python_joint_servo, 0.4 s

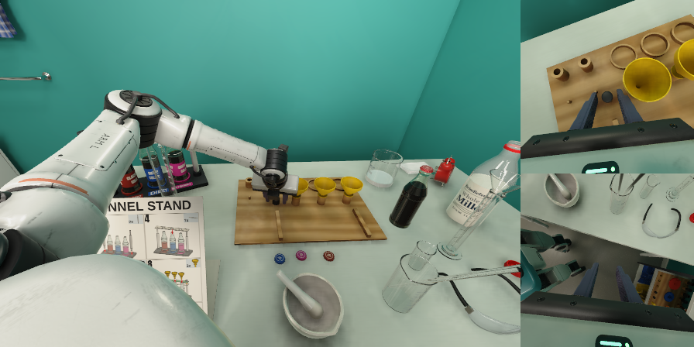R joints 126 58 -113 127 108 -75 11, 377 -190 197, 12 17 -98, 81 -59 0, 42. L joints 99 55 -124 94 -121 58 -92, 576 410 27, 42 28 -86, 55 -84 -1, 47. Torso joints 391. Base. Head 44 35. Camera 133 61 527, 59 57 -57, 69 -72 0
right.servo_j([2.197, 1.016, -1.967, 2.217, 1.876, -1.301, 0.185])
right.gripper.move(0.042)
left.servo_j([1.726, 0.952, -2.161, 1.645, -2.104, 1.010, -1.612])
left.gripper.move(0.047)
torso.move(0.391)
base.move(0.000, 0.000, 0.000)
head.move(0.766, 0.612)

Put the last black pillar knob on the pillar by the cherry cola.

left.gripper.move(0.013)
head.move(0.765, 0.612)
